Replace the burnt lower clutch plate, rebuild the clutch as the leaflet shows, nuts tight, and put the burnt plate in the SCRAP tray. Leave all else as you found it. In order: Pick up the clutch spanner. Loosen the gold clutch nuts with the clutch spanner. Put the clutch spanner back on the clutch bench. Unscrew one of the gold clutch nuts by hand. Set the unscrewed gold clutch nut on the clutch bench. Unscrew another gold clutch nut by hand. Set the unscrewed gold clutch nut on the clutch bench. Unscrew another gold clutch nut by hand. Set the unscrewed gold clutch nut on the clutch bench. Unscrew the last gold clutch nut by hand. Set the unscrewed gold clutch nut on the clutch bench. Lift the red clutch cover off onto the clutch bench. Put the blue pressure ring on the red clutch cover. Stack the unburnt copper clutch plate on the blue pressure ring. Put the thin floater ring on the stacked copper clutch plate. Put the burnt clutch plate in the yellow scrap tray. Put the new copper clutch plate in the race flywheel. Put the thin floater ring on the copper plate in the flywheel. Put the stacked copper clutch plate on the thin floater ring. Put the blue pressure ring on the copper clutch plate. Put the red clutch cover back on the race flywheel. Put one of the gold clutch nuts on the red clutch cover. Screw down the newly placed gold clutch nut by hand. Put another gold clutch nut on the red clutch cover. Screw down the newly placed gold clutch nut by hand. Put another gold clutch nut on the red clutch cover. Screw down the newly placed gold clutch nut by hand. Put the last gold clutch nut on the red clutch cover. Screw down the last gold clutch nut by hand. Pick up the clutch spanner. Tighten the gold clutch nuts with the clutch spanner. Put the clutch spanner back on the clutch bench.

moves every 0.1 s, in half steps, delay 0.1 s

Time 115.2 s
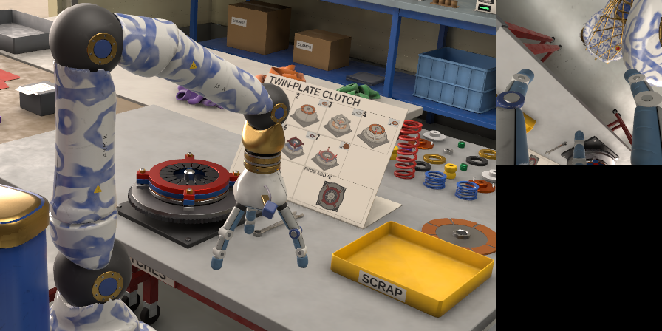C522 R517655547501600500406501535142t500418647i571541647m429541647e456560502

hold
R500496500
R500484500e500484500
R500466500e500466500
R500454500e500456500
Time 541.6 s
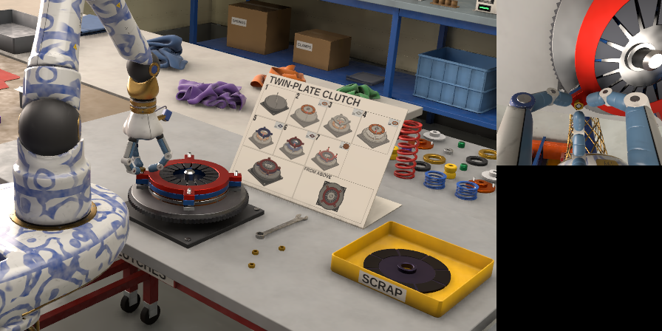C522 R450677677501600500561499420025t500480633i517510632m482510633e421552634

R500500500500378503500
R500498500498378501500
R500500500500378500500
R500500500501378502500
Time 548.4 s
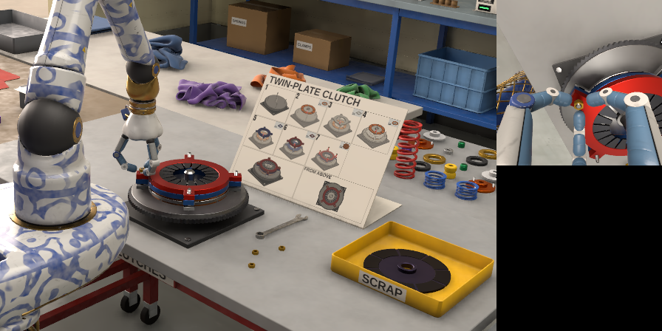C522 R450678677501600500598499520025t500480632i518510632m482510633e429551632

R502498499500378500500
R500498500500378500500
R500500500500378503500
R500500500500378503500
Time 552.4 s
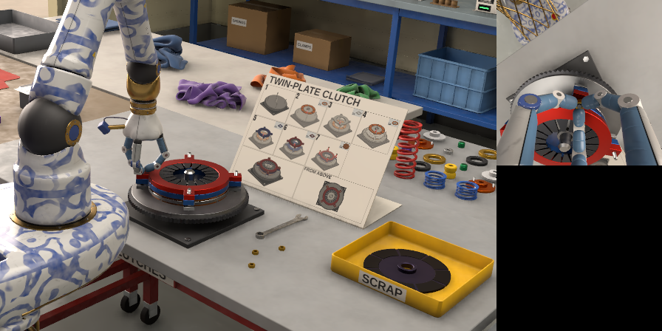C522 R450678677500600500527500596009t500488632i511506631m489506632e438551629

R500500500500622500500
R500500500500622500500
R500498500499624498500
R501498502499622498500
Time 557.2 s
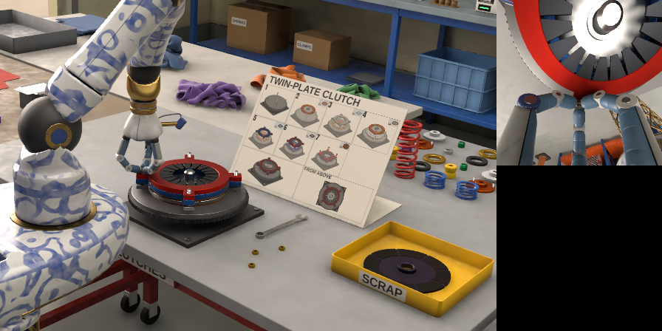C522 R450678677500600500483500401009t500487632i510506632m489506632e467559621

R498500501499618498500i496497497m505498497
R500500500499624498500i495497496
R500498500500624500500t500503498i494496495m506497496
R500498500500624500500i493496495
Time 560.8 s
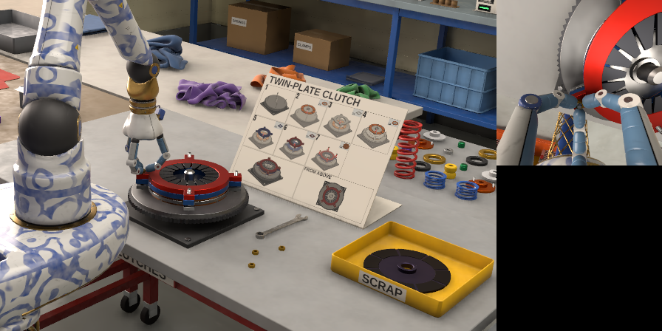C522 R450678678501600500572499431011t500488633i512507633m487507632e422552634

Rt500503498m505498498
hold
R500500500500506500500
R500502500500538500500t500504498m505498497
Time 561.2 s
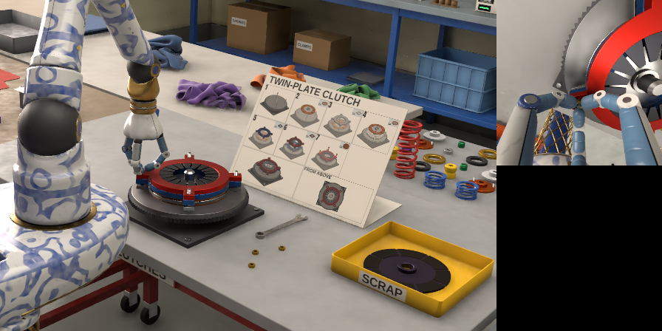C522 R450678678500600501578500438010t500487632i510506632m488506632e423551634

R500502500499572498500i496497497
R500502500499588498500i496498498
R502502499500592500500t500503498i496499498m503497498
R502502499500592500500t500501500i499500500m501499500
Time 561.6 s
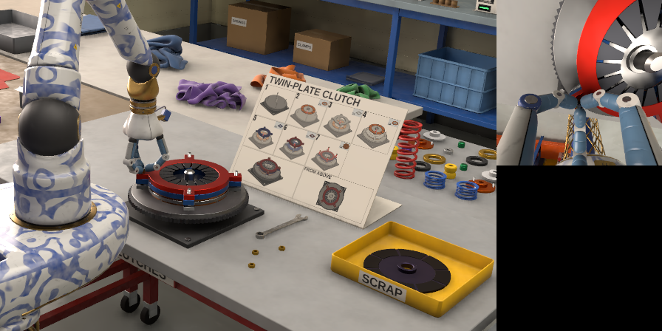C522 R450678678501600500546500411009t500488632i511504632m489508632e419552635

R500502500500586500500t500499500i501501500m499500500
R500502500500556500500t500498500i501502500m498500500
R502502499500522500500t500497501i502502500m497501500
Rt500496500m497501500
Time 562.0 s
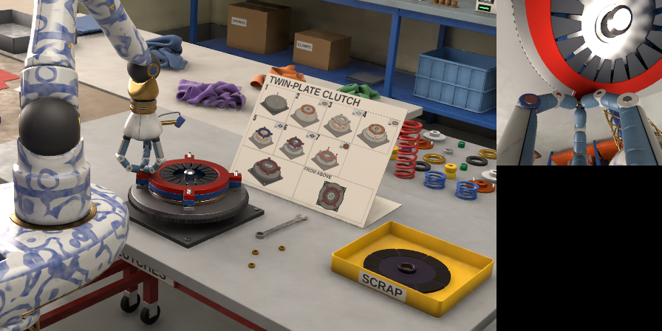C522 R450678677500600500492500400010t500487632i512505632m489508632e415554637

R500500500t500494500i505503500m495503500
Rt500495500i504503500m496502500
Rm497501501
Ri502502501
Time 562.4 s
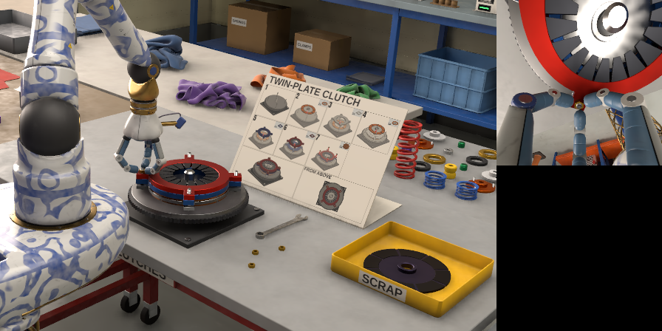C522 R450678677500600500490500400021t500481632i516508632m484510632e415554637

hold
R500496500
R500482500
R503468497500498500500
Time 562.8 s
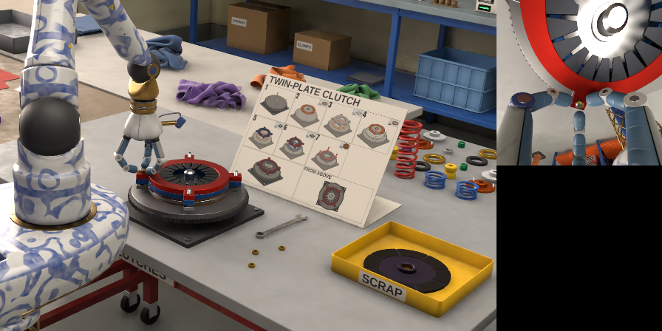C522 R450677677500600500490500400024t500480632i518510633m483510633e415554637

R524462485500478500500
R547466472500454500500
R571480456500434500500
R584496447500420500500
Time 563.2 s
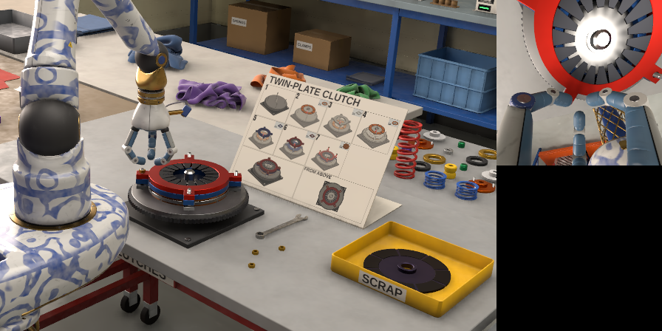C522 R457670673500600501513501401024t500480632i518510633m483510633e418550631

R592502444500412500500
R594504444500410500500
R592504444500410500500
R592504444500410500500
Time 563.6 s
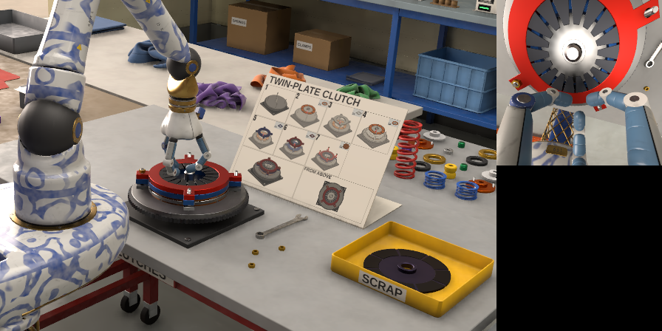C522 R476671661500600501569501427024t500480632i518510633m483510633e432548627

R592508444500410500500
R590514445500410500500
R587526448502414499500
R583540449502420499500
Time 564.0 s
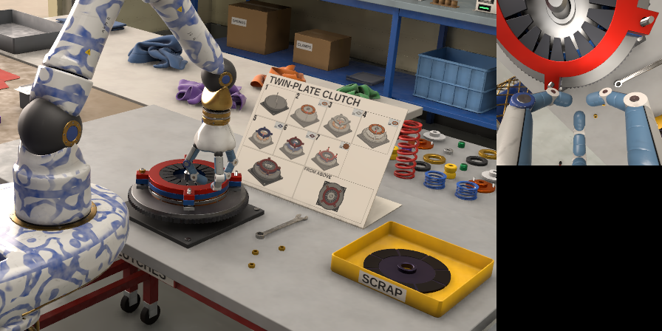C522 R495673649499600500599501484024t500480632i518510633m483510633e446549623

R580554451502424499500
R575562455502430499500
R565562459502436499500
R556558464502444499500
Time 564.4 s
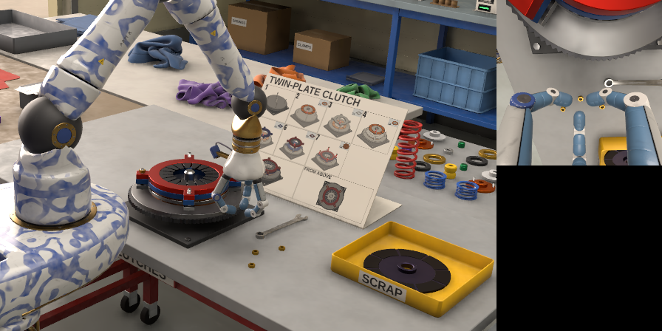C522 R511685639499600500593500537024t500480632i518510633m483510633e463556620

R541544474500458497500
R528528483499474498500
R513512491500488500500
hold
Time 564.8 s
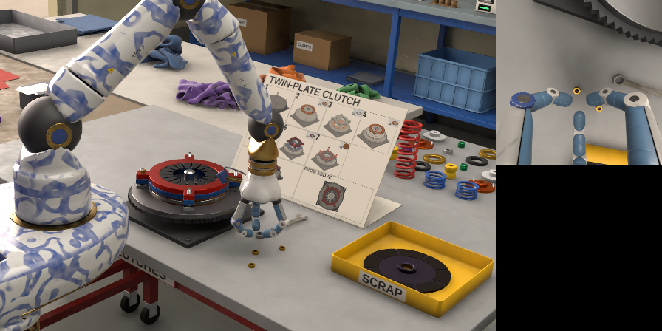C522 R519693634500600499580501560024t500480632i518510633m483510633e475564617

R500500500502500499500
hold
hold
hold
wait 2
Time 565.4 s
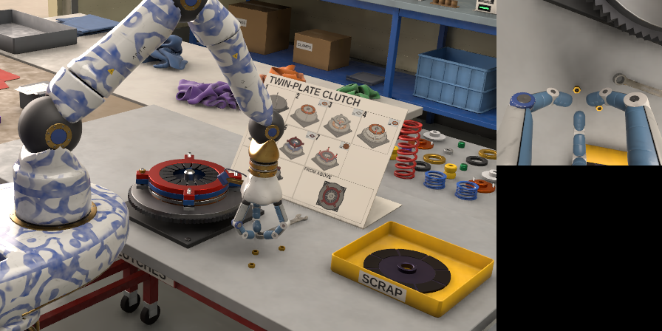C522 R519693634500600500580500561024t500480632i518510633m483510633e475564616

R497498500
hold
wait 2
R499518498
R495536497
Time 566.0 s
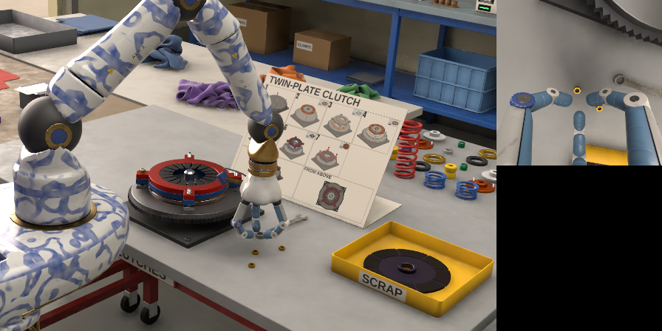C522 R519693634500600500580500561024t500480632i518510633m483510633e475564616

R495542497
R497538497
R497530497
R499522498
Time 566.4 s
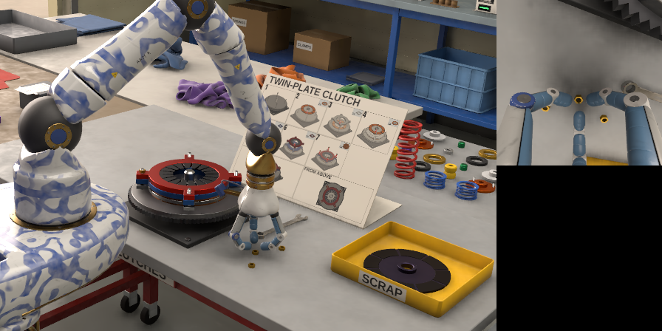C522 R518701633500600500580500561024t500480632i518510633m483510633e479569617

R500510500499500498500
hold
hold
Rt500503500i497499500m502498500
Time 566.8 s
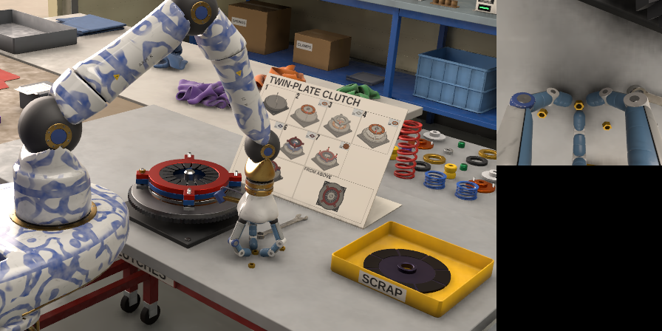C522 R518704633500600500580500561024t500480632i518510633m483510633e480571619

Rt500505500i495498500m504497500
Rt500505500m504497500
Rt500504500i495497500m505498500
Rt500504500i496497500m505498500
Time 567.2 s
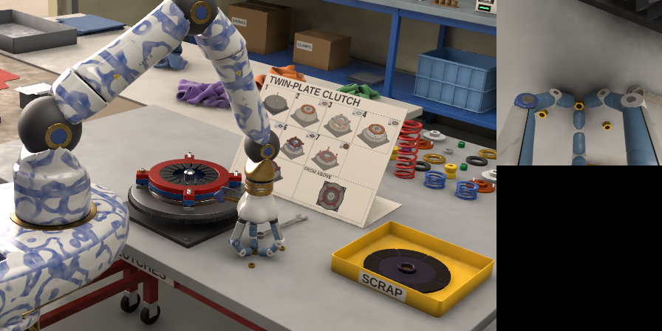C522 R518704633501600500580500561016t500484632i514508633m486508633e480570619

Ri496497500m505497500
Rt500504501m502498500
R500502500t500500499i497498498m502498498
R500506500t500502497i495497495m505497495
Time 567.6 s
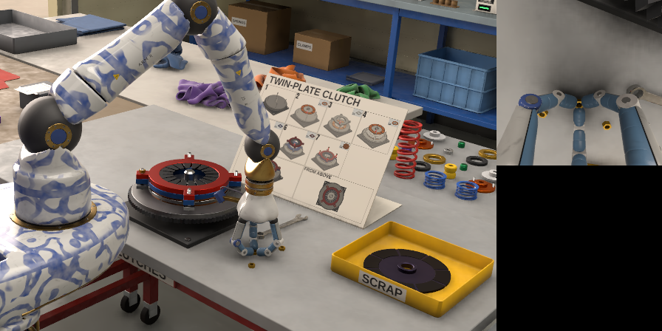C522 R518704633501600500580500561009t500488633i511506634m489506634e480570619

hold
R499504498i496498497m504498497
R499504498t500502499
R499506498
R500506500
hold
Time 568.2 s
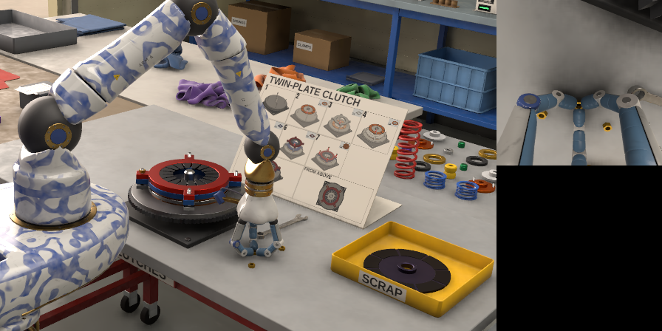C522 R518704633501600500580500561008t500487631i510506632m490506632e480571619

R500506500
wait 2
R500496500t500504498i494497497m506497497
R500490500t500505497i492496496m508496496
R499486498t500506497i492496495m508496495
R499482498
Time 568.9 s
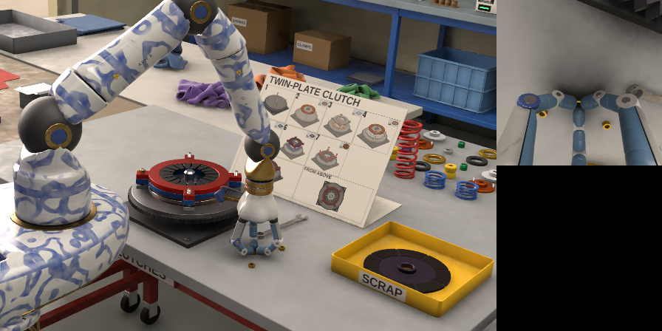C522 R518703633500600500580500561008t500487631i510505632m490506632e480570618

R500478500
R501478502
hold
hold
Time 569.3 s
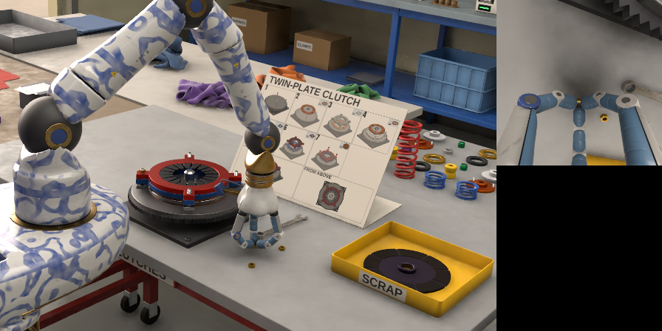C522 R518699633501600500580500561008t500488632i510506632m490506632e478567618

R500500500
hold
R498496501
R495486510500488500500
R489472521500472500500
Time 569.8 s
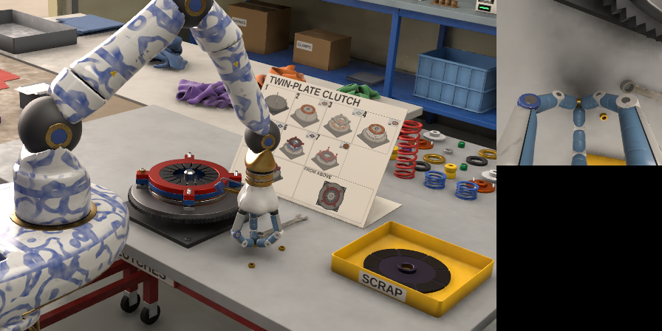C522 R518698633500600500579500561008t500488632i510506632m490506632e477567618

R478452535501452502500
R470434548501436502500
R467424556500424500500
R465424563500418500500
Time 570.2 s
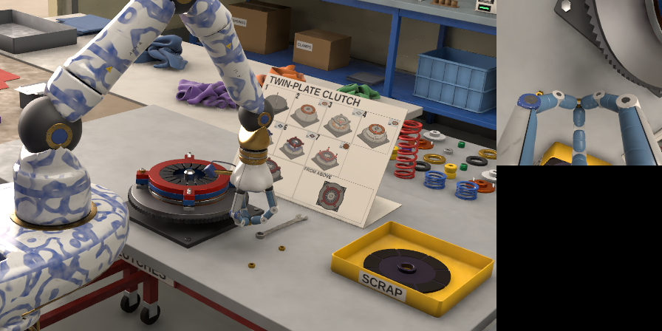C522 R513687642500600500550500586008t500488632i510506632m490506632e472561616

R462432568501414502500
R459442571501410502500
R457460572500402500500
R457474575500396500500
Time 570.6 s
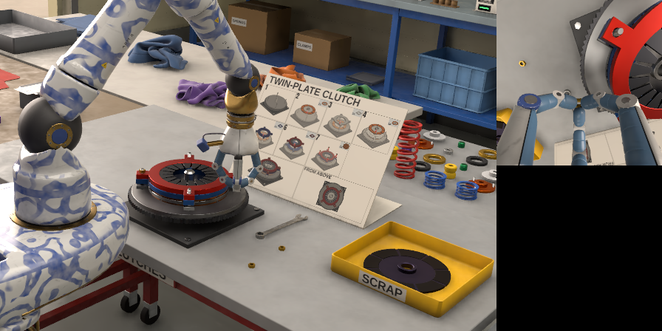C522 R505674656501600501488500599007t500488632i510506632m490506632e464554614

R455488576500394503500
R454494578501394502500
R452496579501392502500
R452498579501392502500
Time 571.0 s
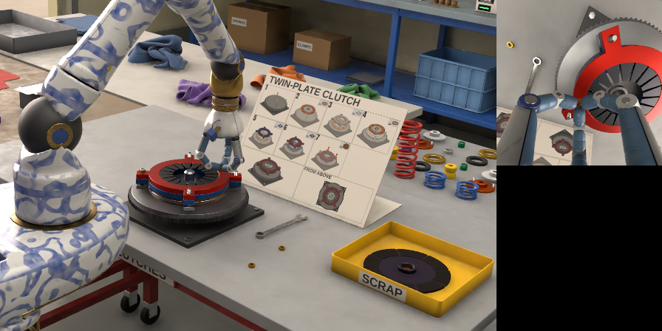C522 R495671672500600500422500562007t500488632i510506632m490506632e465556617

R454498578501394502500
R454498578503394500500
R452498579503394500500
R452498579503394500500
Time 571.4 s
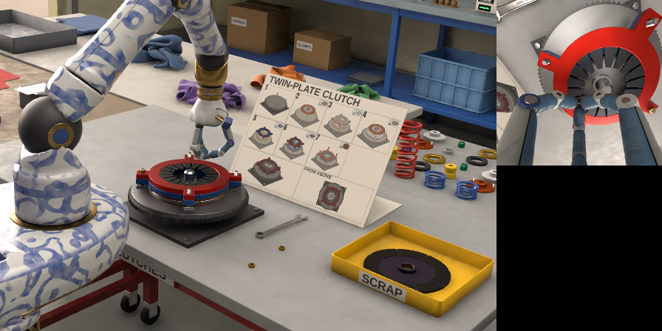C522 R485671689500600500401500489007t500488632i510506632m490506632e468562623

R457498575503400500500
R460498567503410500500
R471498549503434500500
R481500530501458502500
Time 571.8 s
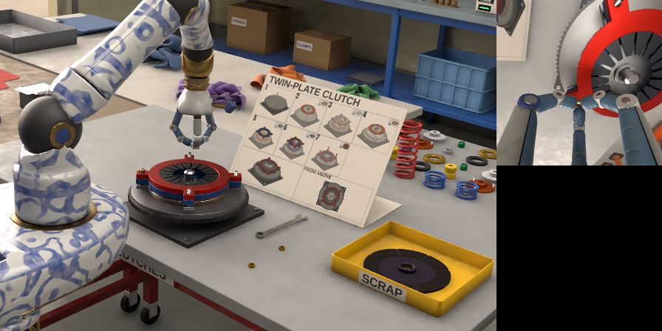C522 R477670704499600500431499428007t500488632i510506632m490506632e470570631

R491500514500480500500t500506496i493495495m507495495
hold
R500500500502500499500
hold
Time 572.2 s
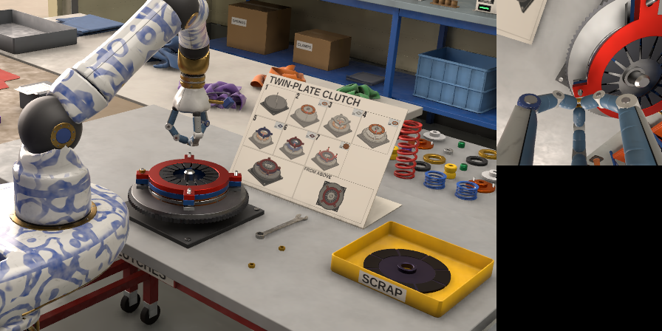C522 R475670707500600499441499419007t500488632i510505632m490506632e470573634

hold
R500498500
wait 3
R500502500
R499506498
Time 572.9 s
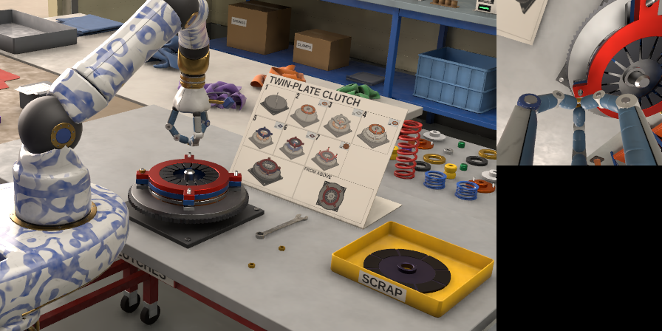C522 R475670707500600500441500419007t500488632i510505632m490506632e470572634

R500508497
R500508497
R500510497
R500510497
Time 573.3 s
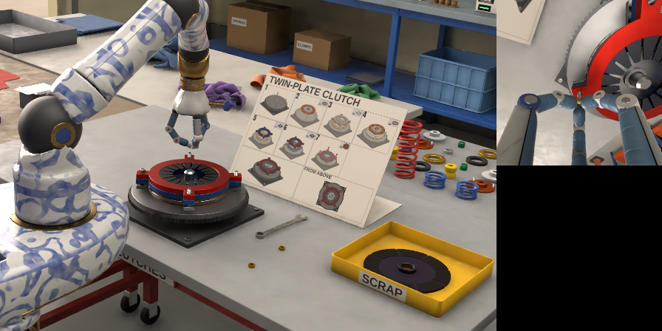C522 R475672707500600500441500419007t500488632i510505632m490506632e470573634

R500510497
R500508500
R500510500
R500510500
